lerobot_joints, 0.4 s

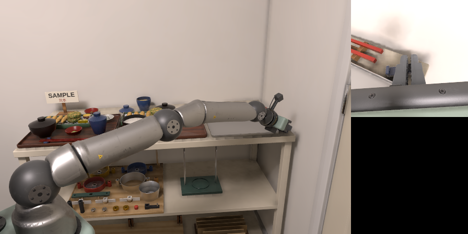R joints 13 76 -13 26 22 20 -10, 936 -251 847, 83 -23 -50, -26 -96 0, 5. Torso joints 383. Base. Camera -138 -672 1333, 66 65 -37, 69 -72 -4
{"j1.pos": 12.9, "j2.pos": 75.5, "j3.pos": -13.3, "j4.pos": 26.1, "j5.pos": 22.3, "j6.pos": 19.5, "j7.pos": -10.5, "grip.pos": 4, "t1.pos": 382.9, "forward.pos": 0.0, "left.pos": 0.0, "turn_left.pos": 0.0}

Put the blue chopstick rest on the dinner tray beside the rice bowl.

{"j1.pos": 12.8, "j2.pos": 74.8, "j3.pos": -13.9, "j4.pos": 24.9, "j5.pos": 21.9, "j6.pos": 21.5, "j7.pos": -9.5, "grip.pos": 0, "t1.pos": 382.9, "forward.pos": -0.1, "left.pos": -0.1, "turn_left.pos": 0.0}
